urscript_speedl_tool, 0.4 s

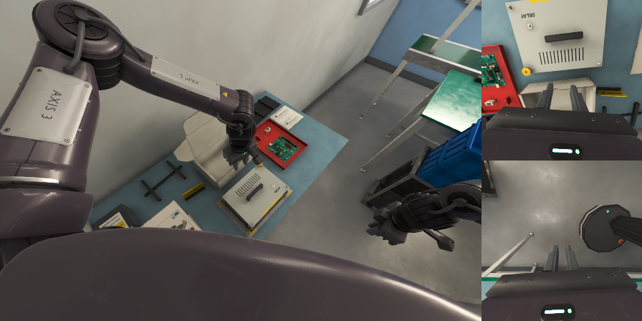R 436 610 111, -1 100 0, -63 -1 -77, 12. L -3 577 342, 0 100 1, -83 1 -55, 33. Base. Head 10 58. Camera 742, 0 85 53, 100 0 0

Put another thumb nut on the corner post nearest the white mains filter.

speedl(in_tool([0.000, 0.000, 0.000, 0.00, 0.00, 0.00]), a=5) # right
rq_move(226) # right
speedl(in_tool([-0.040, 0.269, -0.044, 0.00, 0.00, -1.32]), a=5) # left
rq_move(178) # left
set_base([0.000, 0.000, 0.000])
set_head([0.00, 0.00])
